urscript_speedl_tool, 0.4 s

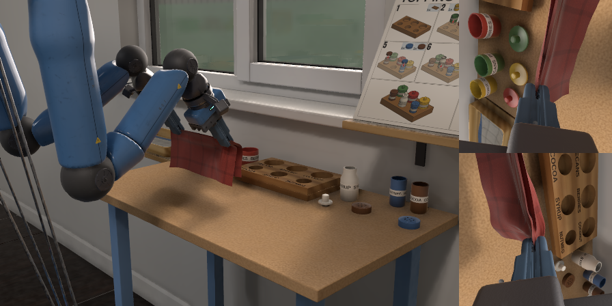R -14 293 1263, 41 82 39, 60 -57 56, 2. L -142 293 1402, 42 82 39, -60 57 -56, 2. Base. Camera 447, 0 25 97, 100 1 0

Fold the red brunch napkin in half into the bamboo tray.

speedl(in_tool([0.000, 0.000, 0.000, 0.00, 0.00, 0.00]), a=5) # right
rq_move(246) # right
speedl(in_tool([0.000, 0.000, 0.000, 0.00, 0.00, 0.00]), a=5) # left
rq_move(247) # left
set_base([0.020, 0.297, -0.003])
